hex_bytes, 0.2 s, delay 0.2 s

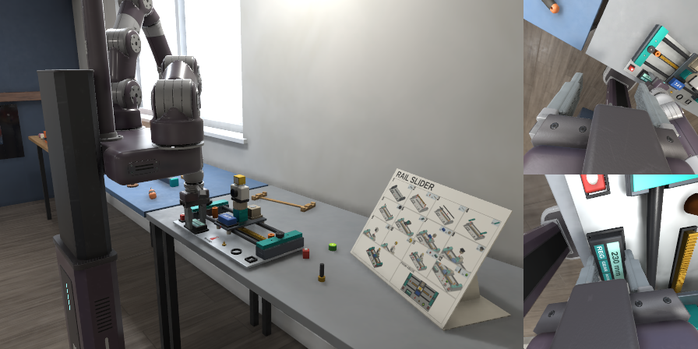R -240 532 1402, 0 100 0, 79 0 61, 43. L -352 215 1616, 0 100 0, 85 0 -53, 85. Base. Camera 567, 0 24 97, 100 1 0

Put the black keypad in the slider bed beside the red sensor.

807801817800800800A537FD7FC7FF7FA80680017B800800800
